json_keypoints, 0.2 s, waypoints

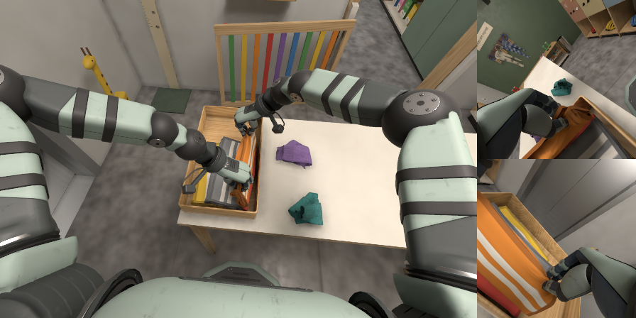R 561 25 140, 0 1 -100, 9 100 1, 3, tips 13 25 104, 18 40 105, 3 41 107, -11 39 103. L 371 27 139, 1 -7 -100, 3 100 -7, 4, tips 13 -32 104, 19 -48 105, 3 -48 105, -11 -44 103. Base. Head 5 58. Camera 124 7 685, 52 5 -85, 9 -100 0
{"right": {"points": [561.0, 24.4, 260.2, 560.4, 13.8, 140.1, 562.5, 37.0, 140.3], "thumb": [12.9, 24.7, 104.2], "index": [18.5, 40.2, 104.9], "middle": [3.2, 41.0, 106.9], "ring": [-10.5, 38.5, 102.8]}, "left": {"points": [369.8, 35.1, 258.4, 371.6, 38.5, 137.9, 370.9, 14.8, 139.6], "thumb": [13.1, -31.7, 103.8], "index": [19.3, -48.1, 104.9], "middle": [3.4, -47.9, 105.1], "ring": [-11.0, -44.1, 102.7]}, "base": [0.0, 0.0, 0.000], "head": [0.087, 1.013]}

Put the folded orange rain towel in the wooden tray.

{"right": {"points": [561.3, 30.2, 249.7, 560.5, 20.7, 129.6, 562.3, 41.1, 129.7], "thumb": [16.3, 54.6, 91.0], "index": [14.5, 21.7, 94.7], "middle": [4.6, 29.4, 100.5], "ring": [-10.5, 38.2, 102.6]}, "left": {"points": [369.3, 40.2, 247.9, 371.0, 41.6, 127.5, 370.5, 21.6, 128.9], "thumb": [16.0, -58.0, 89.9], "index": [17.1, -33.4, 98.6], "middle": [4.1, -38.8, 100.8], "ring": [-10.5, -42.8, 102.6]}, "base": [0.1, -0.2, 0.000]}
